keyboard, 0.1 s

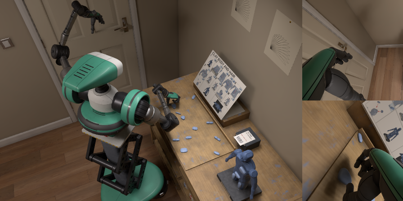R 35 1596 1387, 12 97 -22, 89 -1 46, 24, tips 16 20 107, 16 74 107, 6 43 75, -10 40 66, -21 39 60. L -436 1004 1579, 0 100 0, -47 0 -88, 96, tips 15 12 123, 21 -106 124, 4 -106 125, -13 -107 122, -28 -104 102. Base. Camera 1633, -6 74 67, 100 9 0

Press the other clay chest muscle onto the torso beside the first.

R> d1 f8 w1 k1 q1 x1
